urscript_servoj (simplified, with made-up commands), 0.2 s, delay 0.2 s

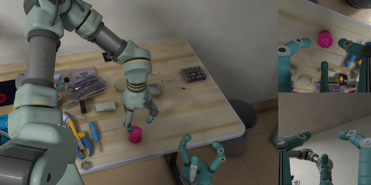R joints 39 -12 -69 53 -9 113 124, 419 149 984, -1 14 99, 75 66 -8, 65, tips 0 -40 147, 35 20 147, -35 20 147. L joints -30 127 3 120 -88 56 -122, 373 412 846, 0 0 -100, -79 -62 0, 64, tips 0 40 146, 34 -20 147, -34 -20 147. Torso joints 261. Camera 42 -233 1661, 34 64 -69, 89 -45 2
right: servoj([0.6824, -0.2138, -1.2047, 0.9242, -0.1627, 1.9725, 2.1602])
right: rq_move(139)
right: set_thumb([0.000, -0.040, 0.147])
right: set_index([0.035, 0.020, 0.147])
right: set_middle([-0.035, 0.020, 0.147])
left: servoj([-0.5245, 2.2164, 0.0519, 2.0925, -1.5399, 0.9861, -2.1331])
left: rq_move(141)
left: set_thumb([0.000, 0.040, 0.146])
left: set_index([0.034, -0.020, 0.147])
left: set_middle([-0.034, -0.020, 0.147])
set_torso([0.261])

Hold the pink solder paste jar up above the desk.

right: servoj([0.6822, -0.2133, -1.2048, 0.9262, -0.1627, 1.9719, 2.1599])
right: rq_move(138)
right: set_index([0.035, 0.021, 0.147])
right: set_middle([-0.035, 0.021, 0.147])
left: servoj([-0.6813, 2.2018, 0.0773, 2.0824, -1.6359, 0.8716, -2.0108])
left: rq_move(140)
left: set_thumb([0.000, 0.040, 0.147])
left: set_index([0.035, -0.020, 0.147])
left: set_middle([-0.035, -0.020, 0.147])
